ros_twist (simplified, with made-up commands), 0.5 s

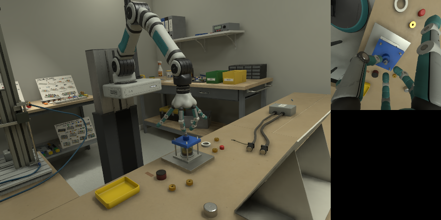R 611 -115 161, 0 0 -100, 86 -52 0, 39, tips 0 -27 146, 111 -36 131, 16 22 147, -16 22 147, -111 -36 130. Camera 1165 -801 465, -68 70 -25, 73 68 -8

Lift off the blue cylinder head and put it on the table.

twist: {linear: {x: -0.003, y: -0.004, z: -0.050}, angular: {x: 0.00, y: 0.00, z: 0.00}}
gripper: {position: 0.039}
thumb: {thumb_x: 0.000, thumb_y: 0.000, thumb_z: 0.000}
index: {index_x: 0.000, index_y: 0.000, index_z: 0.000}
middle: {middle_x: 0.000, middle_y: 0.000, middle_z: 0.000}
ring: {ring_x: 0.000, ring_y: 0.000, ring_z: 0.000}
little: {little_x: 0.000, little_y: 0.000, little_z: 0.000}
